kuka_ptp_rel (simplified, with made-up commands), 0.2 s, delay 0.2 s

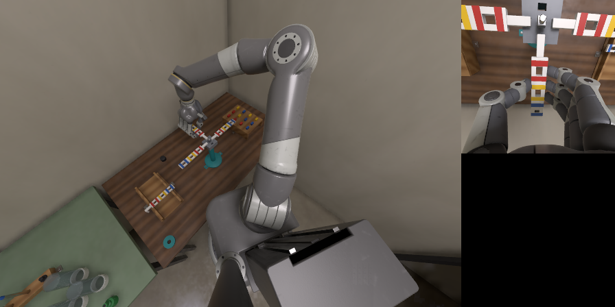R joints 37 44 67 107 -65 72 -89, 563 119 229, -1 3 -100, -46 89 3, 22, tips 0 -23 175, 30 22 178, 0 22 178, -30 23 178. Torso joints 756. Base. Camera 3 133 869, 47 -18 -86, -36 -93 0

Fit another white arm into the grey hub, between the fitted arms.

PTP_REL {A1 0.30, A2 0.57, A3 0.59, A4 -0.03, A5 -0.81, A6 0.48, A7 0.25}
GRIP(7.5)
